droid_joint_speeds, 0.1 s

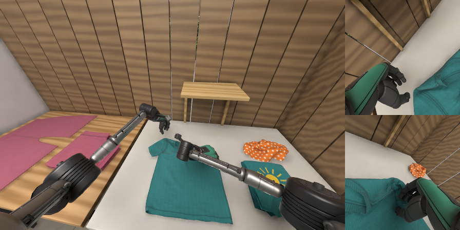R joints 62 15 -81 82 13 -110 114, 535 -96 822, 13 -20 -97, 55 -80 24, 22, tips 15 28 124, 21 65 126, 4 65 125, -13 66 122, -28 68 110. L joints 57 22 -38 67 41 -65 3, 669 152 879, -1 1 -100, -93 36 1, 26, tips 15 -26 124, 21 -67 125, 4 -67 125, -13 -68 121, -28 -70 109. Torso joints 266. Base. Camera 136 14 1341, 83 13 -54, 15 -99 -2

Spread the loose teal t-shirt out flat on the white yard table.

[0.00, 0.01, 0.00, 0.00, 0.00, 0.01, 0.00, 0.79, -0.006, 0.029, 0.000, 0.000, -0.031, 0.000, 0.003, -0.017, 0.003, 0.000, -0.025, 0.000, 0.000, -0.029, 0.000, 0.00, 0.00, 0.00, 0.00, 0.00, 0.00, 0.00, 0.73, 0.000, 0.000, 0.000, 0.000, 0.000, 0.000, 0.000, 0.000, 0.000, 0.000, 0.000, 0.000, 0.000, 0.000, 0.000, 0.000, 0.000, 0.000, 0.00]
